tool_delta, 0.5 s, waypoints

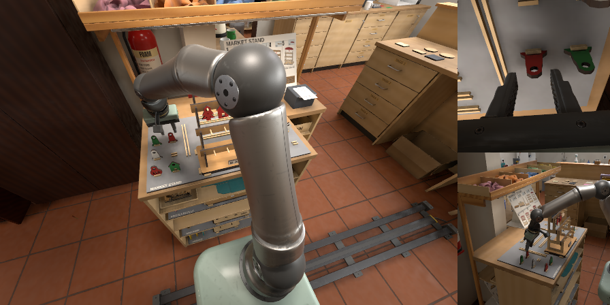R -243 463 508, -7 96 26, -96 0 -28, 38. Base. Camera 551, 0 76 64, 100 0 0

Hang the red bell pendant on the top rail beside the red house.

R500499531499499499500 B500500500
